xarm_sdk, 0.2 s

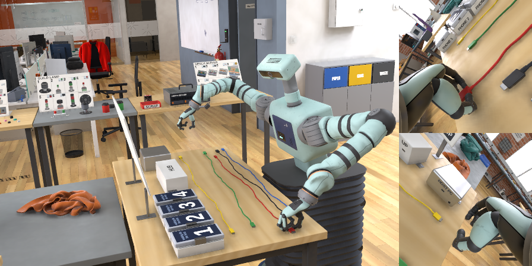R 501 -329 131, 0 0 -100, 100 0 0, 14, tips 14 21 90, 14 58 91, 5 37 63. L 390 542 -3, 0 0 -100, -100 -1 0, 5, tips 15 -26 90, 16 -51 91, 5 -37 56. Base. Camera 978 1626 696, -26 -93 -28, -96 28 -5
right.set_servo_cartesian([500.9, -329.1, 130.8, -179.8, 0.1, 89.8])
right.set_gripper_position(147)
right.move_thumb(14.0, 20.8, 90.2)
right.move_index(14.3, 58.0, 91.2)
right.move_middle(5.3, 36.7, 62.7)
left.set_servo_cartesian([390.1, 542.1, -2.8, -180.0, -0.1, -89.3])
left.set_gripper_position(52)
left.move_thumb(14.9, -26.2, 90.0)
left.move_index(15.8, -50.6, 91.2)
left.move_middle(5.2, -36.8, 56.3)
base.move(0.0, 0.0, 0.0)

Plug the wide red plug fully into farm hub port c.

right.set_servo_cartesian([501.2, -329.1, 130.6, -179.8, 0.0, 89.8])
right.set_gripper_position(153)
right.move_thumb(13.9, 20.2, 90.1)
right.move_index(14.3, 58.4, 91.1)
right.move_middle(5.3, 36.8, 62.9)
left.set_servo_cartesian([390.1, 541.8, -0.9, -180.1, -0.1, -89.4])
left.set_gripper_position(0)
left.move_thumb(15.8, -38.6, 84.2)
left.move_index(17.4, -38.8, 84.9)
left.move_middle(5.2, -36.7, 55.3)
base.move(0.2, 0.0, 0.0)
